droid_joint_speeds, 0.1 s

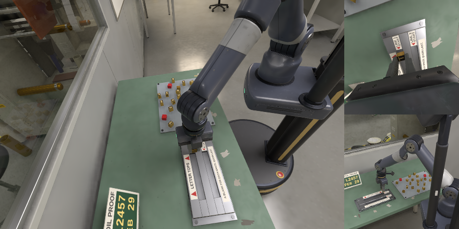R joints -58 54 73 0 53 122, 341 444 63, -1 -1 -100, -90 -43 1, 20. Torso joints 527. Base. Camera 280 733 594, 27 -60 -75, -95 -30 -10

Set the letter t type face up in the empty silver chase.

[0.00, 0.04, -0.02, 0.04, -0.05, 0.07, 1.00, 0.000, 0.000, 0.000, 0.00]
